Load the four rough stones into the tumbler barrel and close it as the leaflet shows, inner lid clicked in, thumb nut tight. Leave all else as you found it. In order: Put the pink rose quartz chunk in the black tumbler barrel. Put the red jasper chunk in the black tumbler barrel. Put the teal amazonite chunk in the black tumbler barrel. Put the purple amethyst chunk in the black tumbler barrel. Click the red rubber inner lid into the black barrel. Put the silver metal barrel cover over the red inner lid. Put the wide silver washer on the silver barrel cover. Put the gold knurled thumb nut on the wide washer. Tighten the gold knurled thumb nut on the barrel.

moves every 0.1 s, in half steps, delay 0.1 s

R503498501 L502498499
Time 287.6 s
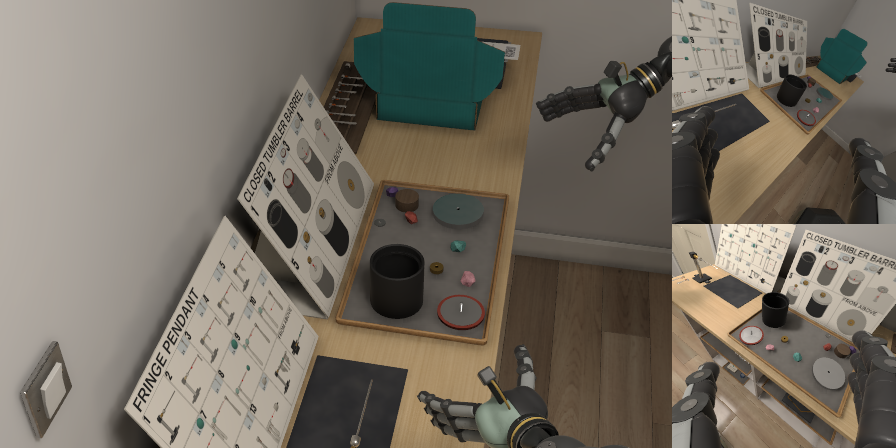C539 R599739601418552475461481590126t500425645i523574647m500574647r477574647e724674645 L541749466472537589586469540126t500576645i523426647m500426647r477426647e630748386

B504500500
B514500500
B527500500
B540500500
L493504504 B549500500
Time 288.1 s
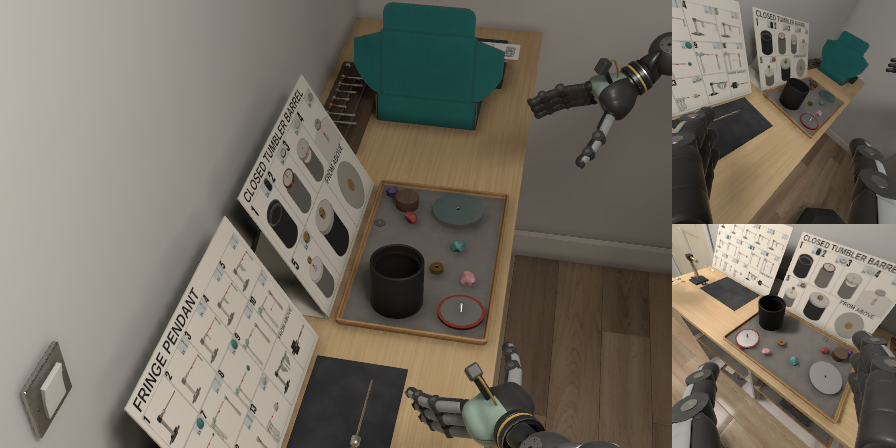C539 R590738604418552475461480590126t500425645i523574647m500574647r477574647e714674648 L532749468471536589586470540126t500576645i523426647m500426647r477426647e620747390

R492504503 B553501500
B554501500
B550500499
B542500499
B532500500
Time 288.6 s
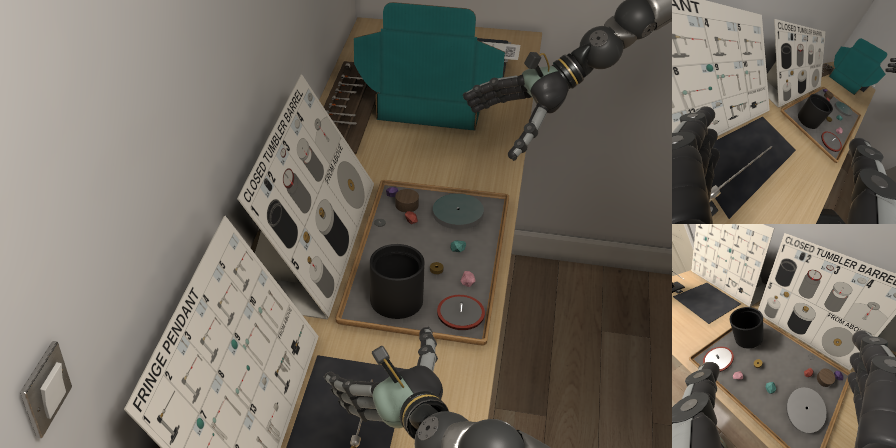C539 R562739613418552475461481590126t500425645i523574647m500574647r477574647e689674656 L504750477472537589586469540126t500576645i523426647m500426647r477426647e594748398

B519500500
hold
hold
hold
hold
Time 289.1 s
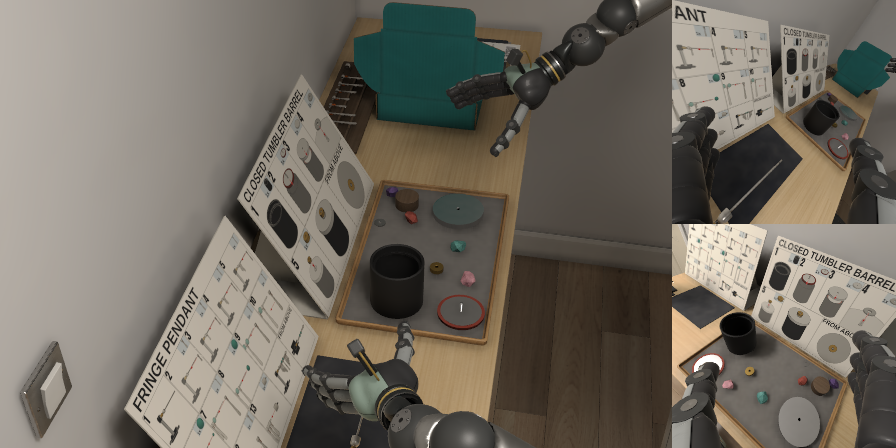C539 R559738614418552475461481590126t500425645i523574647m500574647r477574647e684673657 L501749478472537589586469540126t500576645i523426647m500426647r477426647e590748399

hold
hold
hold
hold
hold
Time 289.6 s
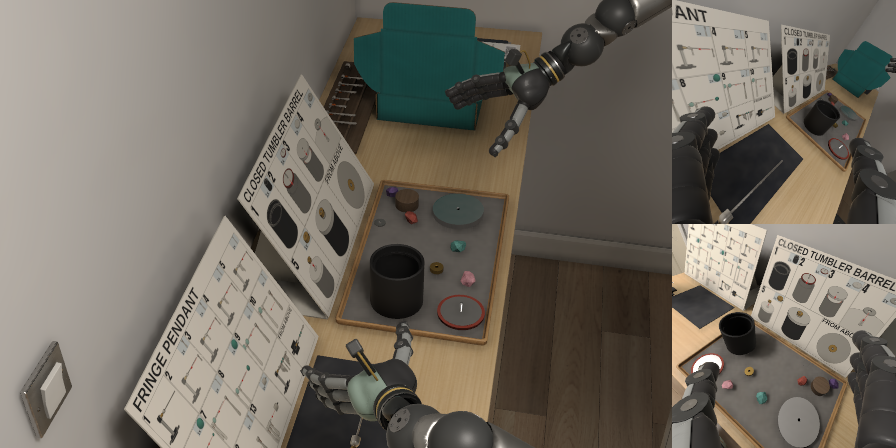C539 R558739614418552475461481590126t500425645i523574647m500574647r477574647e684674658 L500749479472537589586469540126t500576645i523426647m500426647r477426647e590748399

Ri500504499r500504499
Ri500512494r500512494
Ri500518490r500518490
Ri500517490r500517490
Ri500514491r500514491
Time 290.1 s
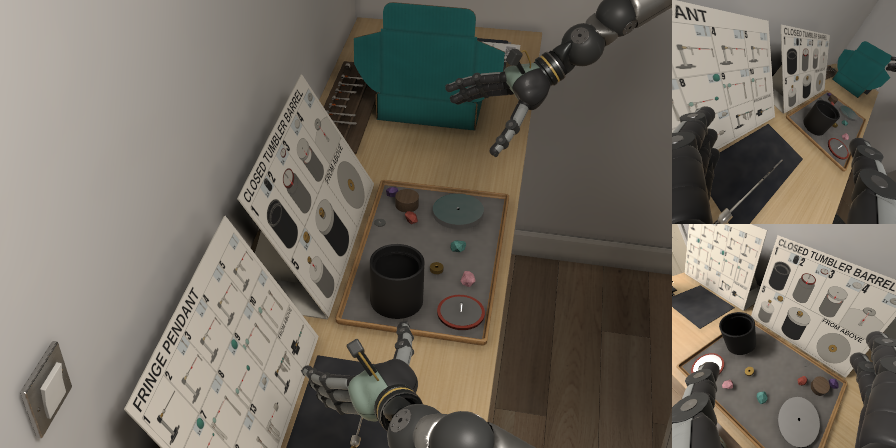C539 R558739614418552475461481590126t500425645i523590638m500574647r477590638e684674658 L500749479472537589586469540126t500576645i523426647m500426647r477426647e590748399

Ri500511492r500511492
Ri500509493r500509493
hold
R503500501t500501500m500499500
R504500511496504501500t500505500m500496500e515566525
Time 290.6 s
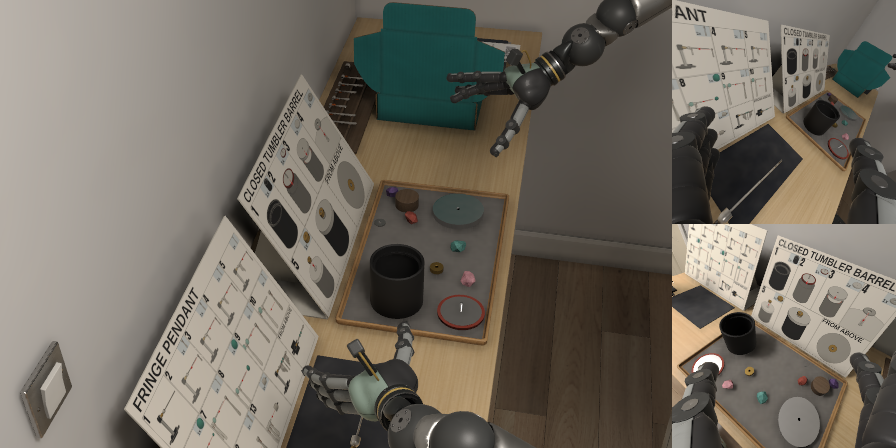C539 R558739614418552475461481590126t500425645i523603629m500573647r477603629e684674658 L500749479472537589586469540126t500576645i523426647m500426647r477426647e590748399

R503504509494506500500t500508500m500492500e519644550
R501508496491502499500t500510500m500491500e498666551
R501510489492500496500t500510500m500490500e484622533
R500510487492500496500t500509500m500490500e480578517
R497528480481506494500t500507499m500489499e484542510
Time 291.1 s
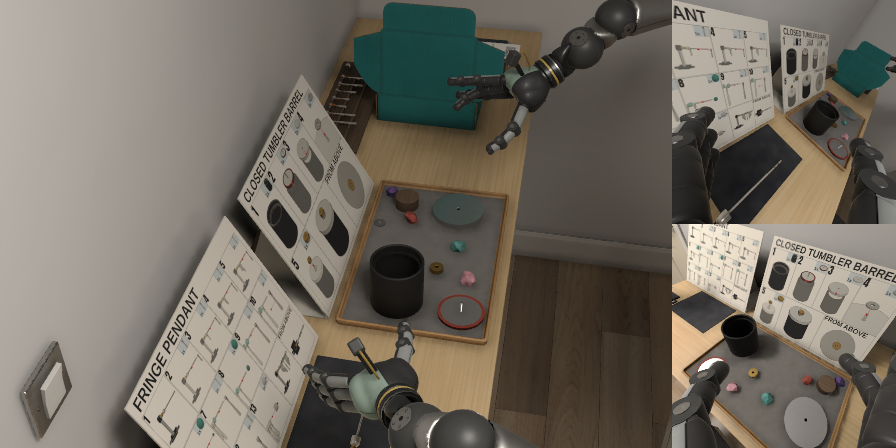C539 R558740615418551474463487592107t500436646i523603629m500561647r477603629e685701666 L501749479472537589586469540126t500576645i523426647m500426647r477426647e590748399

R497552472463510489500t500506499m500489499e484526508
R493566462454506484500t500506500m500489500 L502498499
R491564455458494483500t500507500m500490500
R491560448470484481500t500508500m500489500
R493556443480478477500t500509500m500489500
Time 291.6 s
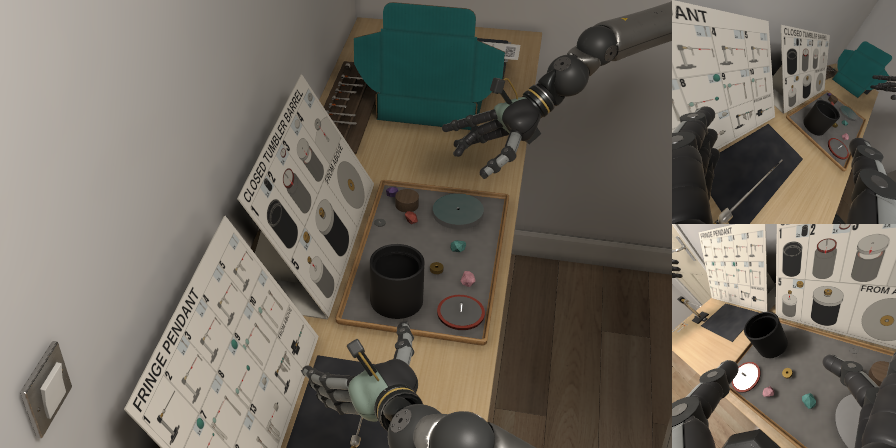C539 R556757603426551455463525589079t500447645i523603629m500543646r477603629e676715669 L500749479472537589586469540126t500576645i523426647m500426647r477426647e590748399

R495548442490474476500t500509500m500488500
R497544446497472478500t500509500m500488500
R498542450506470479500t500509500m500495500
R501542453514470478500t500508500m500495500
R503538459520472478500t500509500m500496500
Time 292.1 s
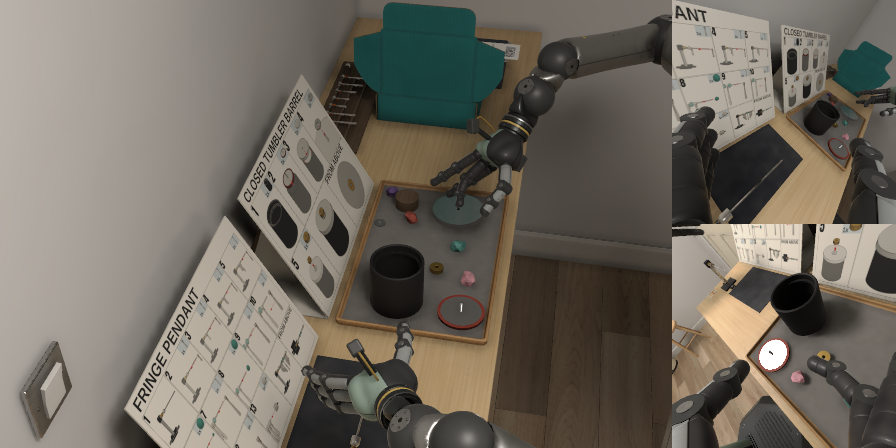C539 R555770589452564440448535578054t500458645i523603629m500530647r477603629e653732669 L500749479472537589586469540126t500576645i523426647m500426647r477426647e590748399

R503536465525476481500t500510500
R502534470528478482500m500499500
R504532475530480483500t500508498i500498502m500486496r500498502e399486475
R502528482535484486500t500502499i500499500m500499500r500499500e406458479
R502524489537488490500t500503500m500502501e411450475
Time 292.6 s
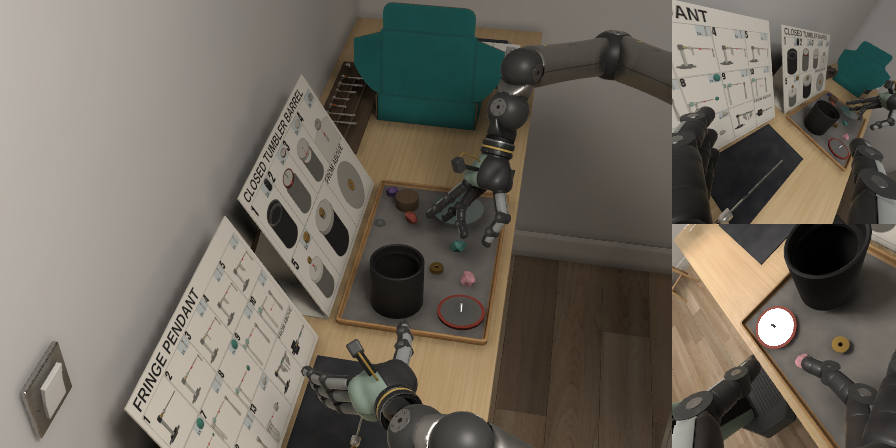C539 R555780582475584452438524575034t500469644i523602630m500521645r477602630e627731663 L500749478472537589586469540126t500576645i523426647m500426647r477426647e590748399

R502524493537490492500i500502498r500502498e416448470
R503524497537492492500i500502498r500502498e418442464
R501522497535494492500e423442461
R503520497533494493500t500501500i500504496m500501500r500504496e425450454
R504514499525496494500i500504496r500504496e445460462
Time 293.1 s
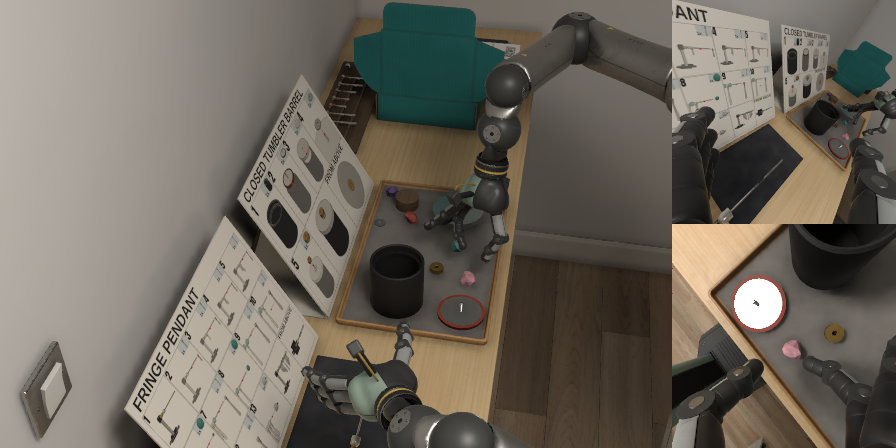C539 R556787581485597481433505574038t500471645i523599633m500526647r477599633e607717653 L500749478472537589586469540126t500576645i523426647m500426647r477426647e590748399

R502508499518498496500e463472470
R503504501e480488486
Re494492496
hold
hold
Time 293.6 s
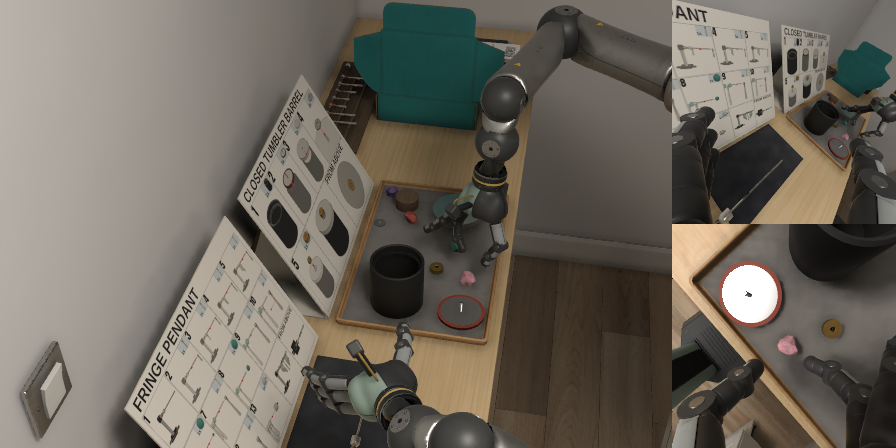C539 R556788581487598488433500574038t500471645i523599632m500527647r477599632e602713650 L500749478472537589586469540126t500576645i523426647m500426647r477426647e590748399

hold
hold
hold
R505498503
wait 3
R500508500
R498520501e495502497
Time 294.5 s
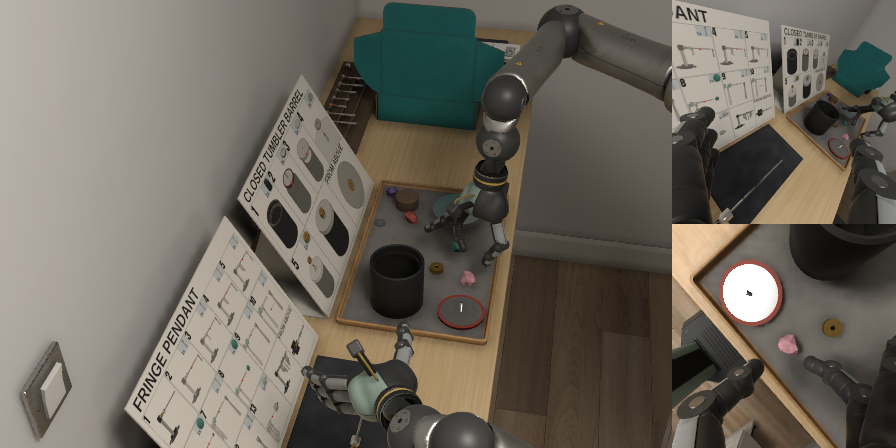C539 R556788581487598488433500574038t500471645i523599632m500527647r477599632e602713650 L500749478472537589586469540126t500576645i523426647m500426647r477426647e590748399

R494538500e491492492 Le497496499
R489550499e490486489
R494552502e489490491 Le496502501
R499542503501500502500e494494494
R503532501e494504496 Le496502499
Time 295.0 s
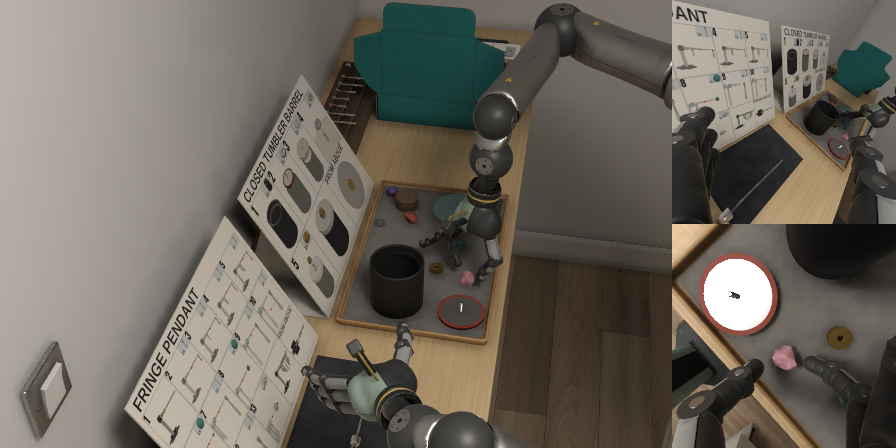C539 R554799581487598488433500574038t500471645i523599632m500527647r477599632e600711648 L500749478472537589586469540126t500576645i523426647m500426647r477426647e590747399

R500518500
R503510501
hold
hold
R504502501t500501500i500504497m500498500r500504497
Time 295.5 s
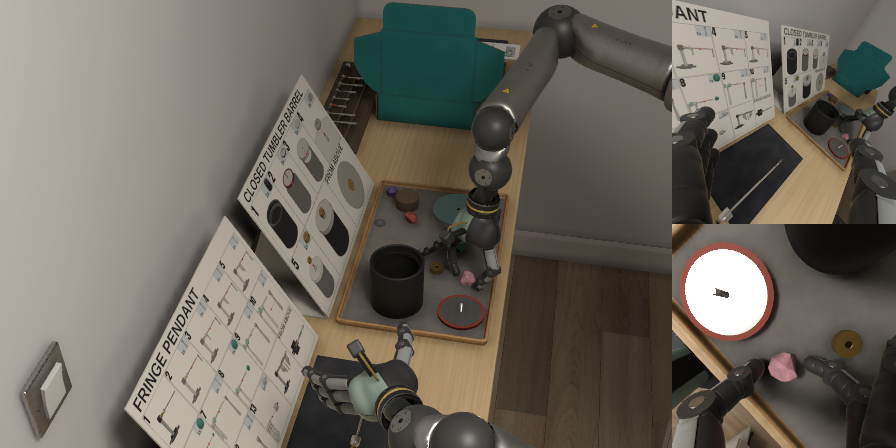C539 R553803581487598488433500574038t500471645i523599632m500527646r477599632e600711648 L500749478472537589586469540126t500576645i523426647m500426647r477426647e590748399

R504500501t500505500m500495500
Rt500508500m500491500
Rt500511500m500488500
R504500501t500502500m500496499
R504498501t500507498i500497502m500487496r500497502
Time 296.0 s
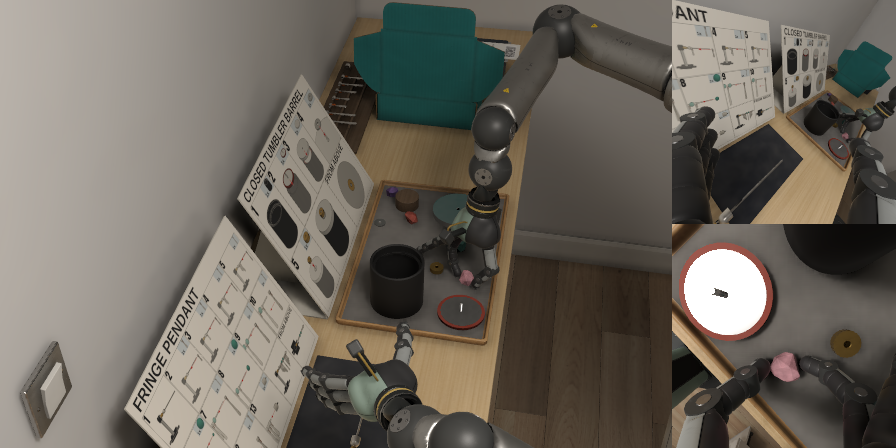C539 R553803581486598489433499574026t500479645i523602629m500523647r477602629e600711648 L500749478472537589586469540126t500576645i523426647m500426647r477426647e590748399

R504488499t500511496i500494505m500480493r500494505
R500470500499502503500t500513495i500494505m500481493r500494505
R496442499498506507500i500494505m500483494r500494505
R496420499496510508500t500513495i500494505r500494505e512446504
R492404496497512510500i500493505r500493505e513426502
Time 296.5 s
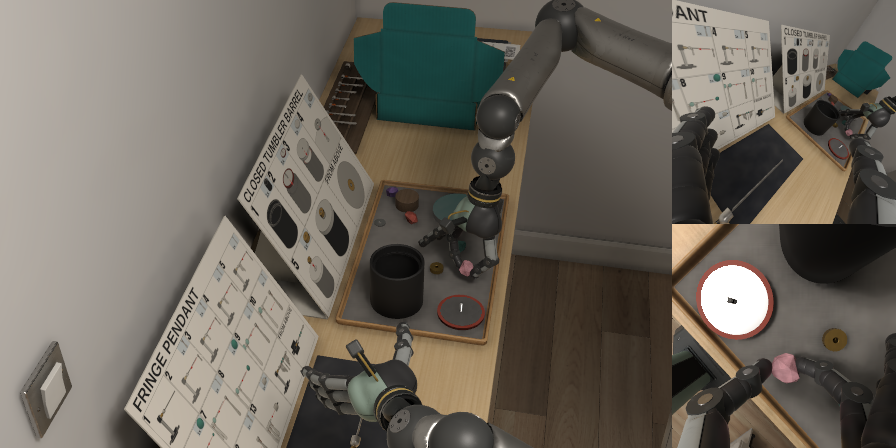C539 R552792581483598488436498577021t500480644i523595636m500519646r477595636e602705649 L500749478472537589586469540126t500576645i523426647m500426647r477426647e590748399

R484398495498514511500i500493504r500493504e512432498
R458414487496516512500e498454488
R431438477494518513500t500512496i500494503r500494503
R414468470492518513500i500493504r500493504
R404492467492516515500
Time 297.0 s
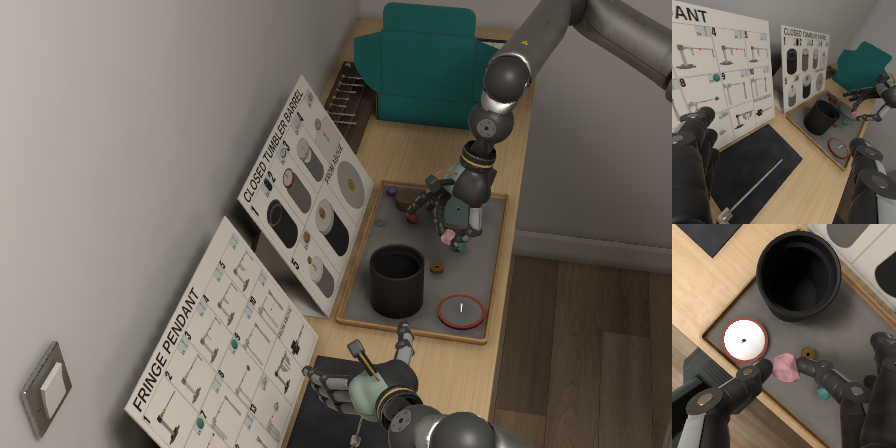C539 R538773576470594487449496586021t500480644i523585642m500519646r477585642e599694645 L500749478472537589586469540126t500576645i523426647m500426647r477426647e590747399

R409510470494514513500i500494503r500494503
R423518473496512512500
R445516481497508510500
R467510490496506508500
R487504498
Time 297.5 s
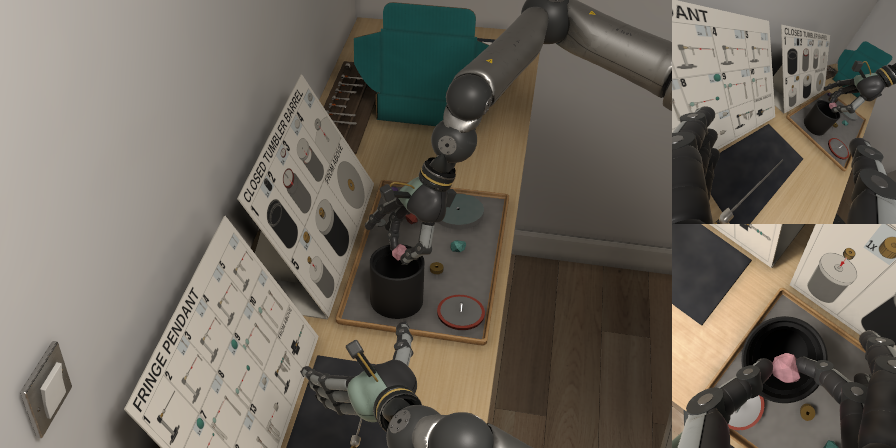C539 R519776569460591486458495591021t500480644i523579645m500519646r477579645e591698636 L500749478472537589586469540126t500576645i523426647m500426647r477426647e590748399

R500502500
hold
hold
R503514501t500509497i500499500m500487495r500499500
R503528503t500503499m500495499
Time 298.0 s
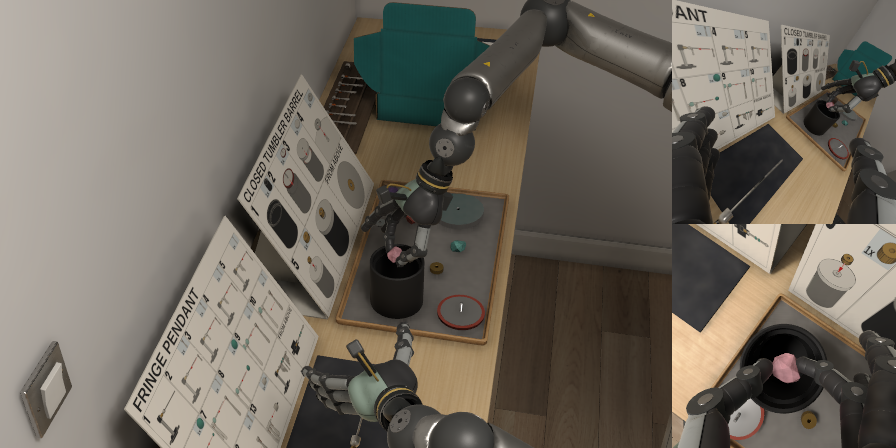C539 R518778569460590486458495591021t500480644i523578645m500519646r477578645e591699636 L500749478472537589586469540126t500576645i523426647m500426647r477426647e590748399

R504520505t500499500i500501500m500501500r500501500
R503504503500502500500i500501500r500501500
R505490503497510499500t500499500
R506480504493520498500t500499500m500500499
R506464513487540498500t500497500m500502500
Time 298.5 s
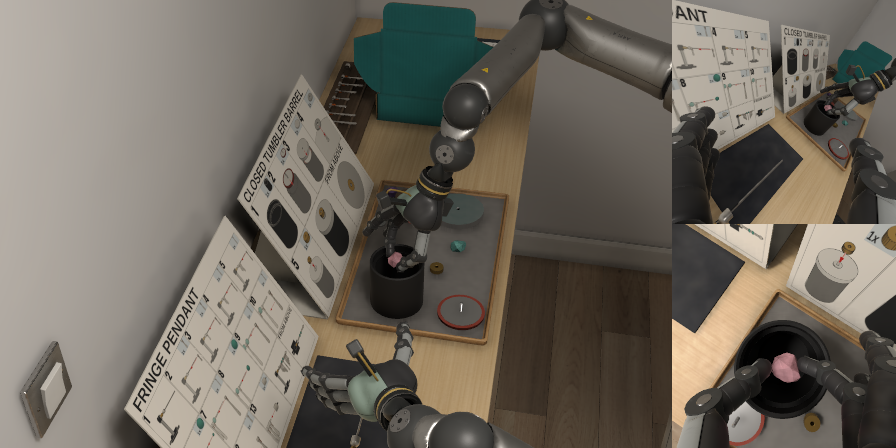C539 R519779570459590487465498594024t500478644i523579645m500521646r477579645e591700637 L500749478472537589586469540126t500576645i523426647m500426647r477426647e590748399

R506450519482558496500t500495500i500504498m500505500r500504498
R508444525477570495500i500513492r500513492
R510448530473576494500t500496500i500518489r500518489e514476510
R514460540472578497500i500515490r500515490e522466516
R514472546470578500500i500510492r500510492e524476519
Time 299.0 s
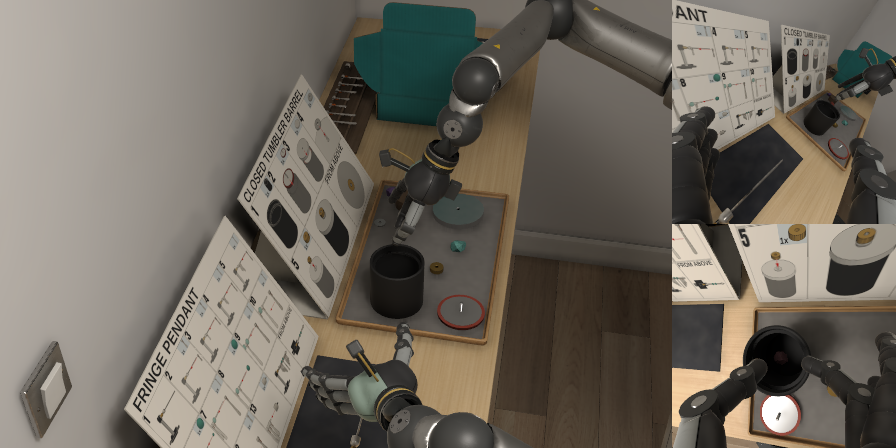C539 R521766577456590494528520594034t500473644i523595635m500525646r477595635e595694640 L500749478472537589586469540126t500576645i523426647m500426647r477426647e590748399

R515486550471578501500i500507495r500507495e527480523
R515496552470576504500i500505496r500505496e527488523
R515498552470576506500e525498523
R517500551470576504500e523490518
R515500552470576504500e522486514
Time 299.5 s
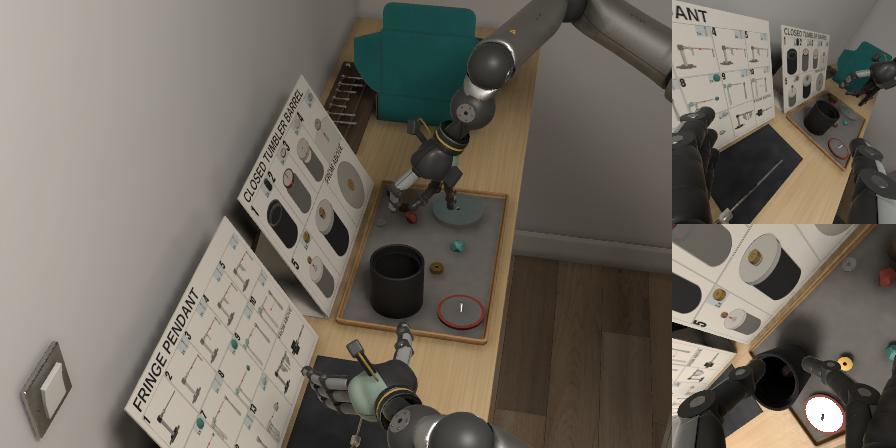C539 R524765591451587502579543543035t500473644i523602630m500525646r477602630e602690646 L500749478472537589586469540126t500576645i523426647m500426647r477426647e590748399

R515500550470576504500e522486514
R515502552470578506500e519490513
R515506550468578507500e518500515
R517514549467576509500
R514516548468576511500
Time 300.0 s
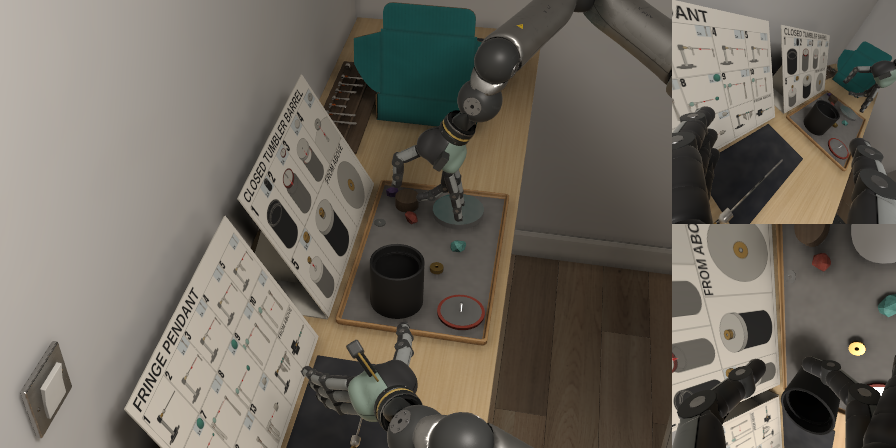C539 R528766604451586511581550469035t500473644i523602630m500526646r477602630e608690651 L500749478472537589586469540126t500576645i523426647m500426647r477426647e590748399

R514522546466576512500
R512528542467576513500e512506511
R514534540467576515500e511502509
R512534534468574517500e508518510
R511540532466574518500e504534511
